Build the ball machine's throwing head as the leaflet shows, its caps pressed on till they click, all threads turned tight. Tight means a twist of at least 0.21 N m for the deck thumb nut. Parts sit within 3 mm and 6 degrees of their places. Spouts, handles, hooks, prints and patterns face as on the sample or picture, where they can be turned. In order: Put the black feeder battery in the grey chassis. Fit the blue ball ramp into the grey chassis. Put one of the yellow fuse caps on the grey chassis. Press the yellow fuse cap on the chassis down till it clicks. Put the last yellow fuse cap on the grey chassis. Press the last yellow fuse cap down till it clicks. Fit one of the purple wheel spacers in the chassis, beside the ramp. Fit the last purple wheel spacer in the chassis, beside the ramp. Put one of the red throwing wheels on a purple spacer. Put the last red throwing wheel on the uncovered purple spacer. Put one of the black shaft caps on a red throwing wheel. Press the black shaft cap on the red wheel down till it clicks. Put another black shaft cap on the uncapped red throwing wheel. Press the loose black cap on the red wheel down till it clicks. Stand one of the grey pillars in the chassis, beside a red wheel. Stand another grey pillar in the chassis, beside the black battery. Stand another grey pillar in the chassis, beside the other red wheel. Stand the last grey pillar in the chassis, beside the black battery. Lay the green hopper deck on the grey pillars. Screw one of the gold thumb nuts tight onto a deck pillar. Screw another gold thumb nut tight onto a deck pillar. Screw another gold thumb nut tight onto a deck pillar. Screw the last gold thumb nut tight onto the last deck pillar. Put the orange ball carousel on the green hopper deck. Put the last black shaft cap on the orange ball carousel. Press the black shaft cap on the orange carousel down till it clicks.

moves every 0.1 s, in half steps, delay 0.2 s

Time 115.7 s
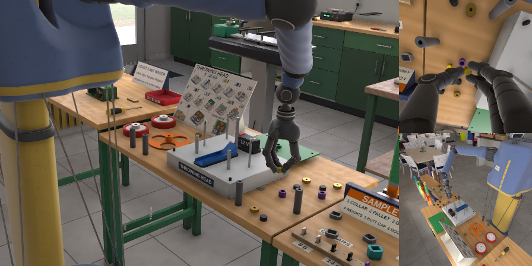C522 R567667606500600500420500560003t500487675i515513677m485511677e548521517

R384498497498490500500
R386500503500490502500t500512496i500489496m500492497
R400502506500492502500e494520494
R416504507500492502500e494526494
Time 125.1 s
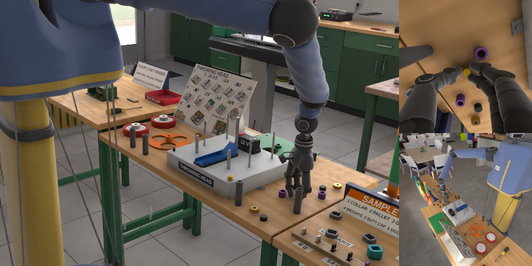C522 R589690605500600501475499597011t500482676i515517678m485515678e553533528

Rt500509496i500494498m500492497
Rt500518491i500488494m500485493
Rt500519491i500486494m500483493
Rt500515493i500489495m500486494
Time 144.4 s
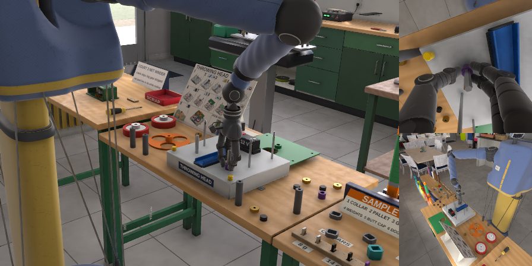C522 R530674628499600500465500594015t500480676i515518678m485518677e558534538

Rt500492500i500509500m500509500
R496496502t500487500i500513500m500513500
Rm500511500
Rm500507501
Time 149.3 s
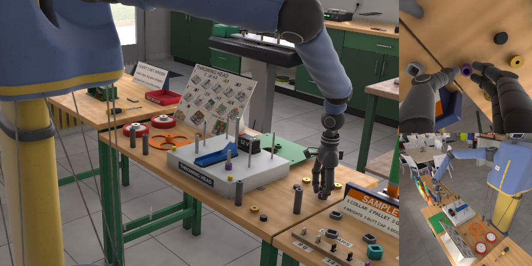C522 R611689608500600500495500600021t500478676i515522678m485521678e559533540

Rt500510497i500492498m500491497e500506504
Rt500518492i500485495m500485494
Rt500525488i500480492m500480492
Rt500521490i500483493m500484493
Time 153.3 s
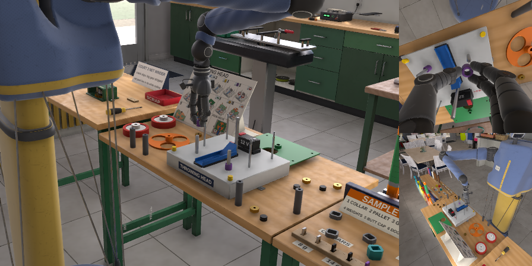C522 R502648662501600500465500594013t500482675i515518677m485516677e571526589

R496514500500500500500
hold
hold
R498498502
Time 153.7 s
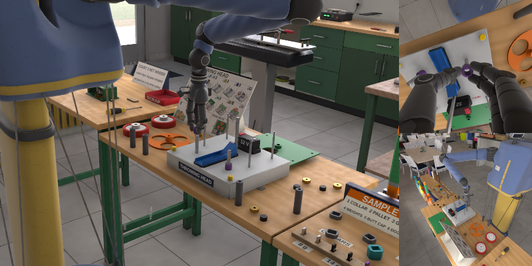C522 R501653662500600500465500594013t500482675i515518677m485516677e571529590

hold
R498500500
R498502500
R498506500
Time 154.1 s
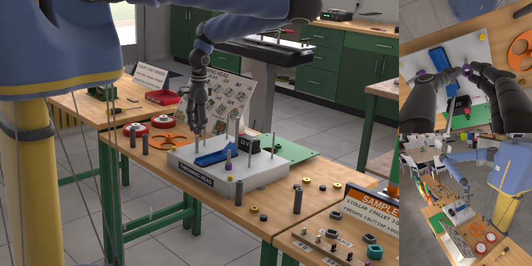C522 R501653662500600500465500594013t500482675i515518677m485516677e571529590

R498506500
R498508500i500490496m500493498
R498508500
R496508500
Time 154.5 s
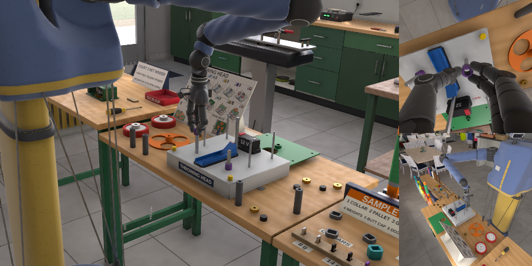C522 R501655662500600500465500594013t500482675i515518677m485516677e571531590

R496508500
Rt500505498i500493497m500496499
hold
hold
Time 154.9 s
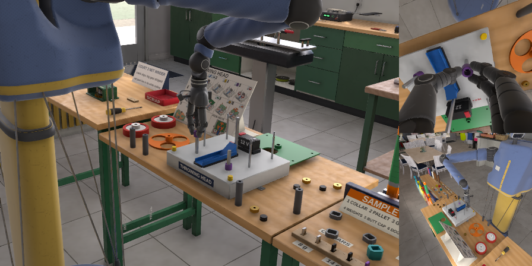C522 R501657662500600500465500594013t500482675i515518677m485517677e570532590

R498514502t500507498
R498530500
R498544500
R496548498e496530492
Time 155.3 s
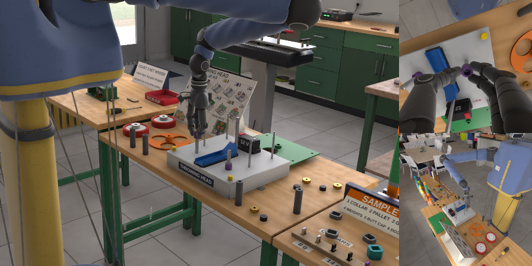C522 R501661662500600500465500594013t500481676i515518677m485516677e570535589

R498550500
R496546500
R498536500t500506498i500494498m500497499
R496524498
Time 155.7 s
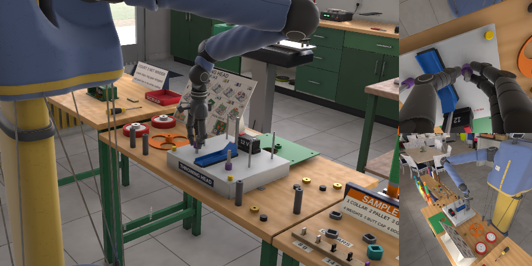C522 R501671662500600500465500594013t500482676i515518677m485516678e569541590

R498512500
R498502500i500495498
hold
Rt500508497i500493498m500496499
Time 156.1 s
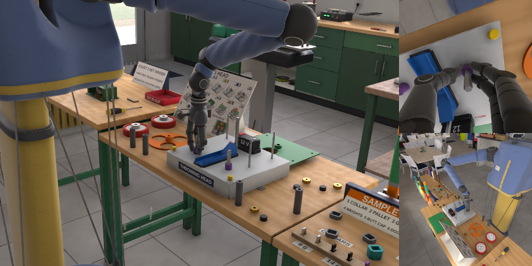C522 R501674662500600501465500594013t500481676i515518677m485517677e569544589

Rt500506498i500494498
Rt500502499i500498499m500499499
R498496502t500499500i500501500m500501500
Rt500498500i500502500m500502500
R498494502t500497500i500503500m500504500
R496476500t500496500i500504500m500505500
R496452500t500487500i500513500m500514500
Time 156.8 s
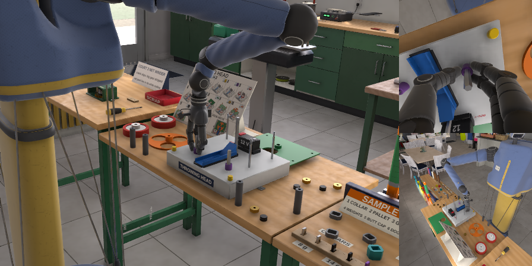C522 R501674662500600501465500594017t500480676i515520677m485518677e569544589

R496422502t500480501i500521501m500521501e510444495
R492400504t500482501m500519501e510428503
R491386511t500488500e510420507
R485384515t500495500m500505500e509424512
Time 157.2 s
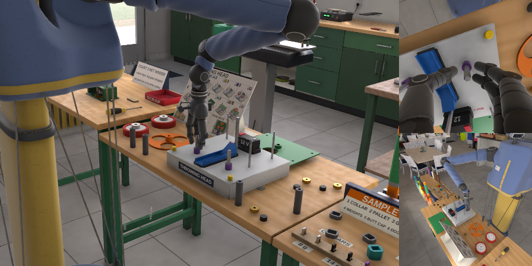C522 R501659662500600501465499594054t500461677i515538678m485537678e570534590

R479386523e506420528
R470394534
R455412553
R440442570
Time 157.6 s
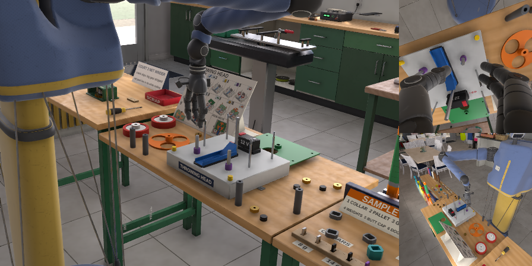C522 R497636666501600501465499594063t500456677i515542678m485542678e571517597

R430482580e485488629
R427516584e480516631
R428538580
R430544578
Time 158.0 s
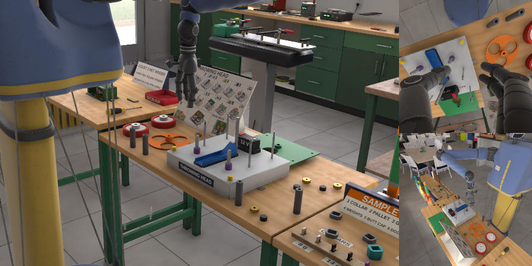C522 R486631680501600500465500594064t500456677i515542678m485542678e568514625

R430544576e461524616
R432544578e455502617
R432544580e450510609
R430546578e451536593
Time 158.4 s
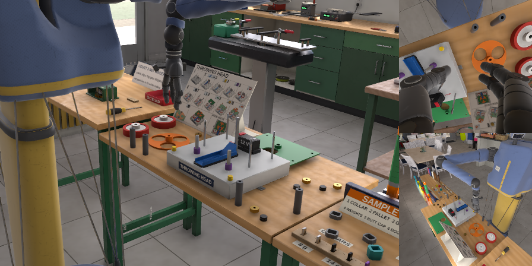C522 R472640696501600500465500594064t500456677i515542678m485542678e559519653

R430546578e449540587
R430546580e438510598
R430548578e433504596
R430544580e437522582
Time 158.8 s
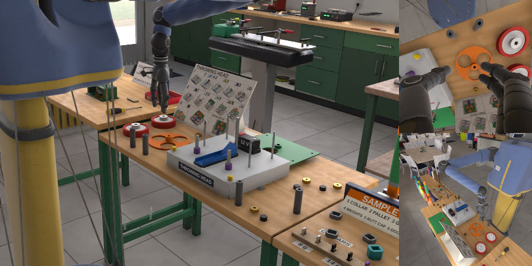C522 R458650713500600500465501594064t500456677i515542678m485542678e546524675

R430546578e440544568
R432546578e436548564
R432546578e435546560
R432548578
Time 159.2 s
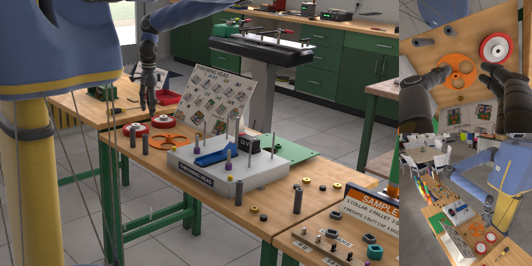C522 R444660730500600499465501594064t500456677i515542678m485542678e532531692

R442546567e444564537
R451544555
R470536532
R485530515
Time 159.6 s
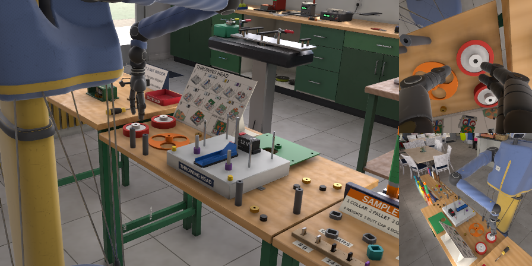C522 R432671745500600499465501594064t500456677i515542678m485542678e518542702

R496516504
hold
hold
hold
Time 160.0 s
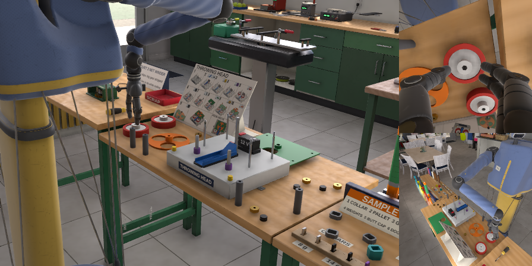C522 R429676749500600500465500594064t500456677i515542678m485542678e516546703

hold
R500498498
R500500496
hold
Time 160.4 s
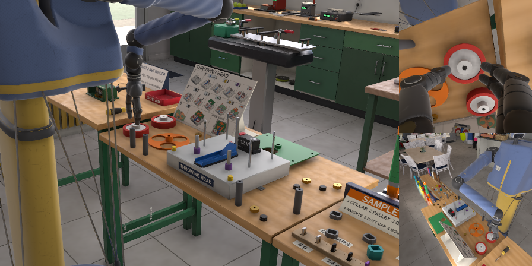C522 R429676749500600500465500594064t500456677i515542678m485542678e516546703

hold
hold
R502510498t500508500i500493500m500492500
R504524496t500512500i500488500m500488500
R502532496t500512500i500488500m500488500
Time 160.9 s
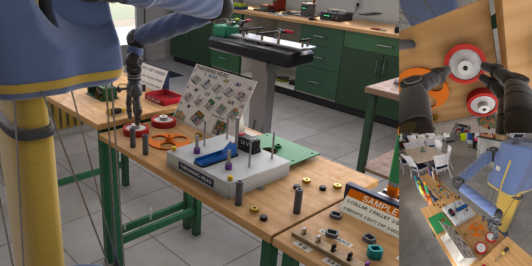C522 R429677748500600500465500594061t500458677i515541678m485541678e516546703

R500530498t500512500i500488500m500487500
R498518500t500503499i500498499m500497499
R498508500t500512496i500491498m500490497
Rt500521492i500484495m500483494
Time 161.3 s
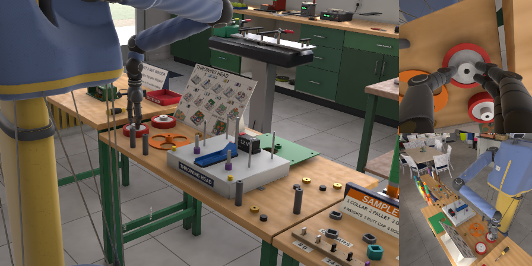C522 R430683748500600500465500594034t500471676i515529678m485528678e516551702

Rt500529488i500478493m500477492
Ri500479493
Rt500528488i500478492m500478492
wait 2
R508480498i500478493
R522462497498498500500e523470491
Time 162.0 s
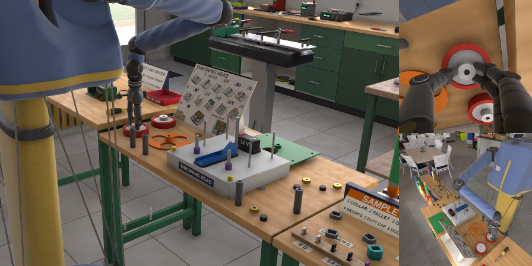C522 R430683748500600500465500594029t500474675i515526677m485525677e516551702

R550446493498496500500e545450477
R574438490500494500500e562442462
R591436485500494500500t500526489m500478493e575436448
R595438482500492500500e571440444
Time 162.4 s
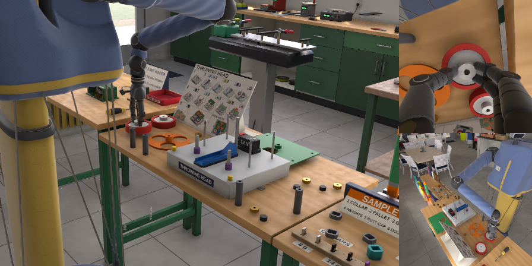C522 R437676747500600500463500593029t500474675i515526677m485526677e524542698

R597438482500492500500e571438438
R593438479498492500500e566438436
R593436475498492500500t500525490i500480493m500480493e564436432
R588438471500492500500e558440431
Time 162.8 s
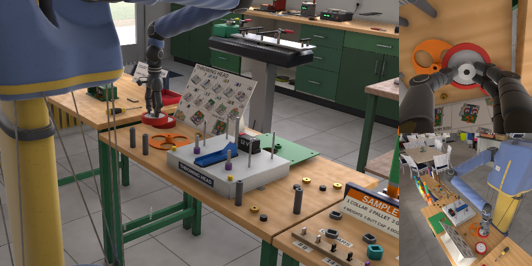C522 R457663743500600500458500591029t500474675i515526677m485525678e538529685

R586436465500492500500
R584434459498490498500
R577432451498490498500t500524490
R571430446500490500500m500481493e545436415
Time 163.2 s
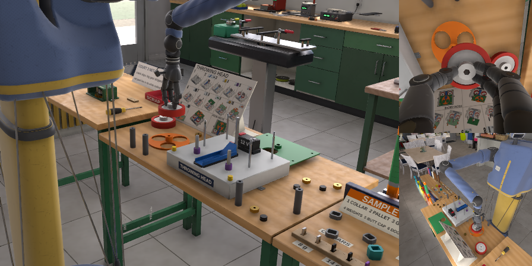C522 R476651736499600500452499588029t500474675i515526677m485525678e550517669

R563430438500490500500t500524491
R556430431498490500500
R546430423498492500500
R539430420498492500500e530446402
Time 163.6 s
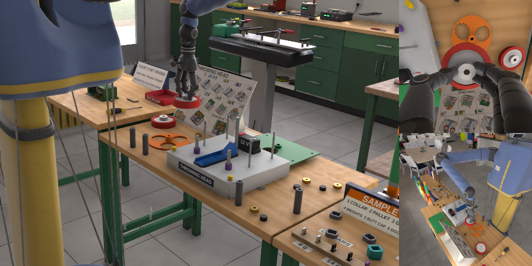C522 R492635722500600500445499584029t500474676i515526677m485525678e560504651

R529434412498490498500e525446404
R521434411498490498500e522450401
R513436407498492500500t500523491i500481493m500482494e516456401
R509438405498492500500e514458397
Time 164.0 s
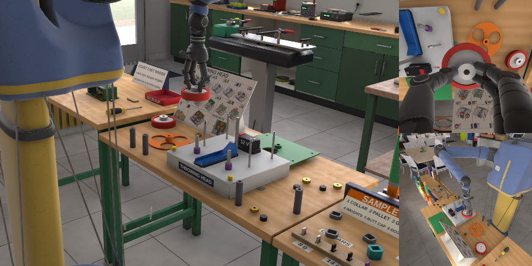C522 R499624706500600500440500580029t500474676i515526677m485525678e565493630

R504446400498492500500e510466395
R500458398498492500500e508476393
R498488396498492500500e508496397
R494522400498492500500e511526409
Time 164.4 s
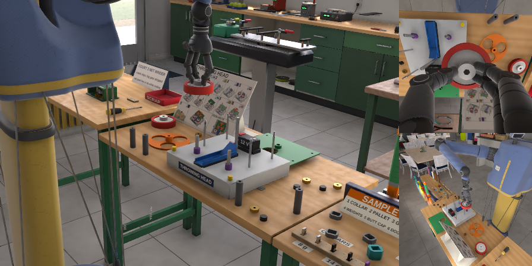C522 R501611683500600501435500576029t500474676i515526677m485525678e567485608

R495558418498494500500e512556433
R495586440498496500500e514576459
R496602462498496500500e511586483
R497602476e509586489
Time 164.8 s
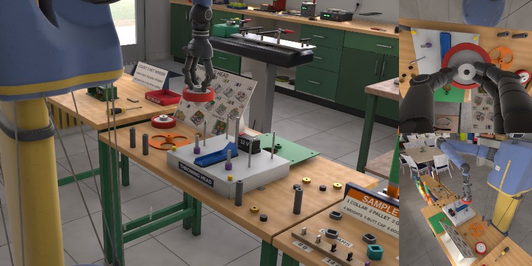C522 R501619667500600500432500573029t500474676i515526677m485525678e570494595

R495592486e506580496
R496576492e504568496
R496554496
R496534498
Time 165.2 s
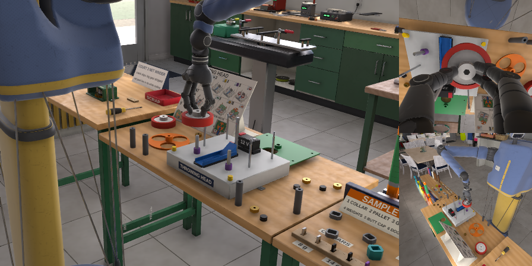C522 R501642662500600499431500572029t500474676i515526677m485525678e571510596

R498512500
hold
hold
R496496502
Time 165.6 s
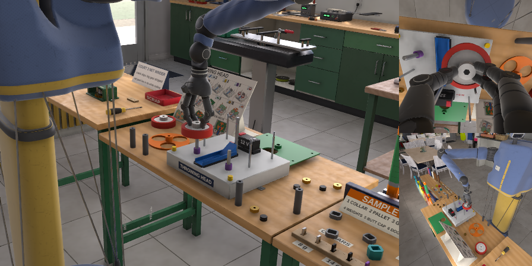C522 R501648662500600500431500572029t500474676i515526677m485525678e571515596

hold
hold
Rt500522491
R496494502
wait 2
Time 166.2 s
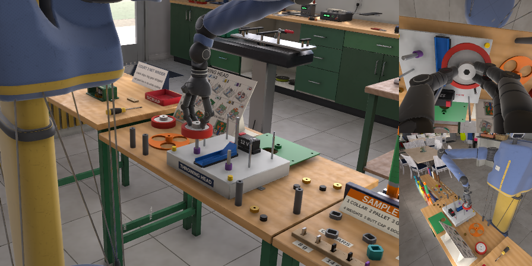C522 R501648662500600500431500572029t500474676i515526677m485525678e571515596

hold
R498498500
R500500498
R500502498502498500500
R498502500
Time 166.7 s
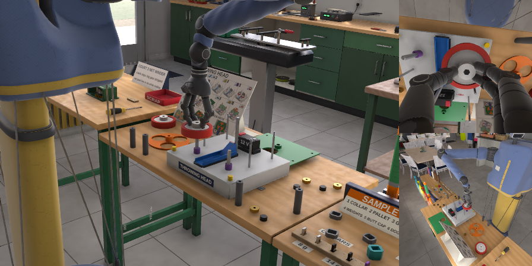C522 R501648662500600500431500572029t500474676i515526677m485525678e571515596

R496504500
R496504502
R498506500
R498504500
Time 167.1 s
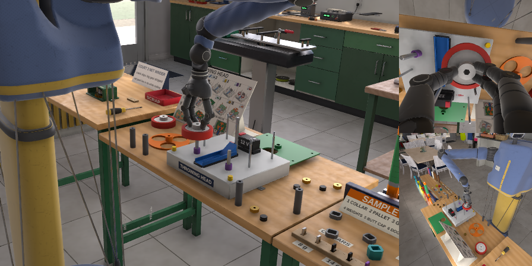C522 R501650662500600501430499571029t500474676i515526677m485525678e571517595

R496502500
hold
hold
R498496500
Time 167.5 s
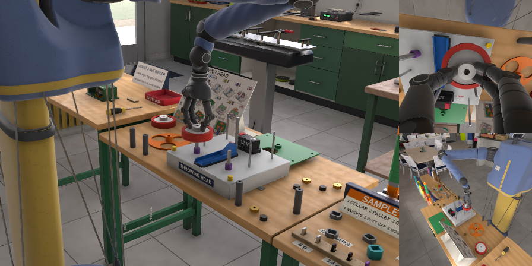C522 R501651662500600501430499571029t500474676i515526677m485525678e571518595

hold
R496504500
R496520500
R496534500e498524498
R498542500
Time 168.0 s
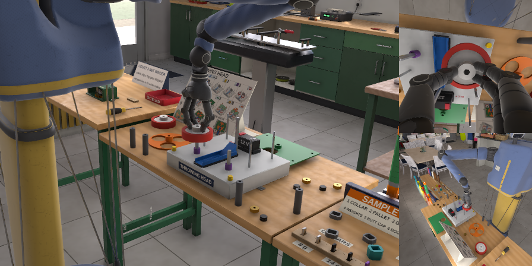C522 R501652662500600501430499571029t500474676i515526677m485525678e571520595

R498540500
R496532498
R496516500
hold
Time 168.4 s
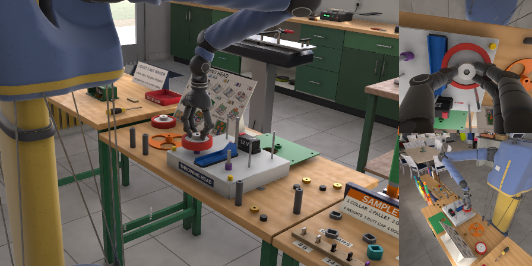C522 R501661662500600501430499571029t500474676i515526677m485525678e571526596

hold
Ri500480492
hold
R498500500t500512497i500490497m500491498
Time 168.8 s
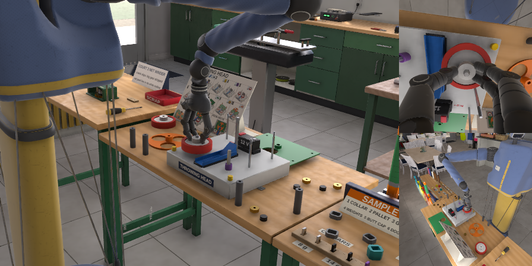C522 R501663662500600501430499571029t500474676i515526677m485525678e571527596

R496498500t500501500i500500501m500499500
Rt500498500i500501500m500501500
Rt500498500i500502500m500503500
R498488500t500497500i500504500m500504500
R498468500t500492500i500509500m500509500
R495442510t500485500i500514500m500514500e500454504
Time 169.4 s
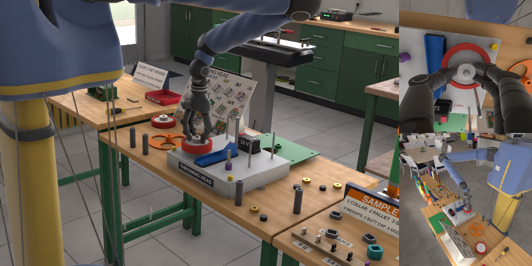C522 R501663662500600501430499571035t500471676i515528678m485528678e571527596

R487420525t500488500i500511500
R479420549
R468442576
R461472596e489482615
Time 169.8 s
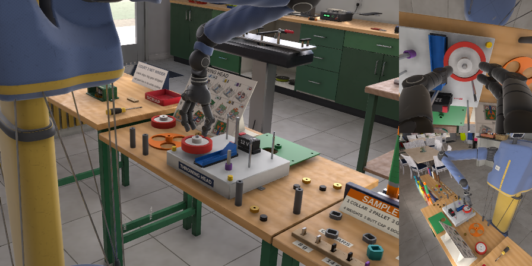C522 R500650665500600501430499571061t500458676i515541678m485541678e571516601

R460496606t500499500e483498621
R460514604e479512615
R460522600500500500500e476526604
R460524598e472530598
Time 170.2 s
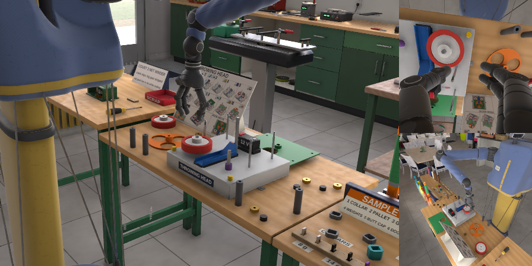C522 R493646685500600500430500571063t500457676i515542678m485542678e568514627

R460524600e467532594
R460526600e463528592
R460526600
R460524602
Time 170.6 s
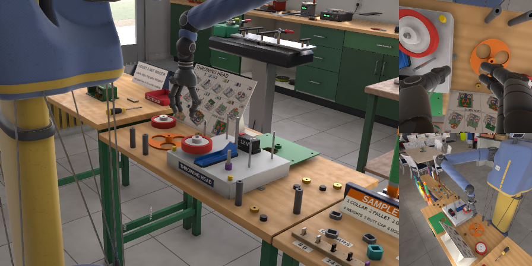C522 R484653708500600499430500572063t500456676i515542678m485542678e561520649

R458528601
R460526602e453524581
R462526598
R462526598
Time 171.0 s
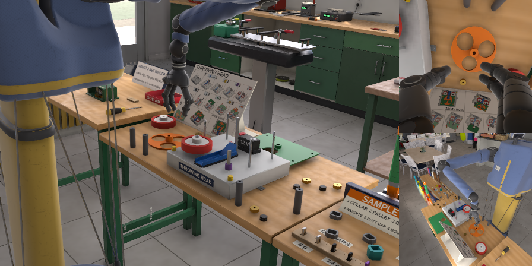C522 R477657728500600500430500571063t500456676i515542678m485542678e551526668

R460526600
R460526602e438528574
R460524600502502498500e436524572
R462526600e432526570
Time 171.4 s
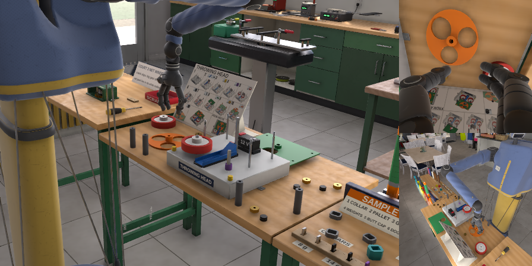C522 R469663748500600499430500572063t500456676i515542678m485542678e539532684

R462528598e430532566
R465528590e435530556
R470528578502500500500e441528547
R479528553e454524535
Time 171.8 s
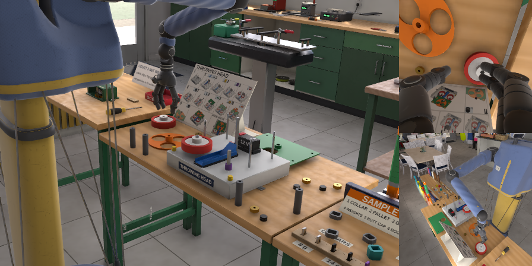C522 R462669769500600499431501572063t500456676i515542678m485542678e524537698

R488526527
R496518508
R500508498
hold
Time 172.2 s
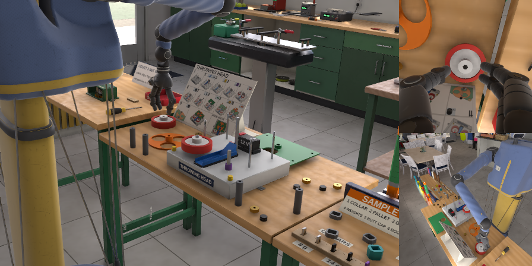C522 R458676780500600499431501572063t500456676i515542678m485542678e517541704

hold
hold
hold
hold
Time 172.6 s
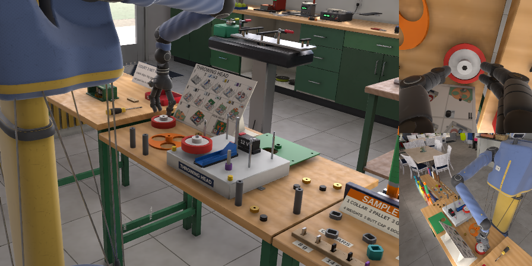C522 R458676779500600500431500572063t500456676i515542678m485542678e518541703

R500498498
hold
R500498498
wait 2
R502512498t500504500i500496500m500496500
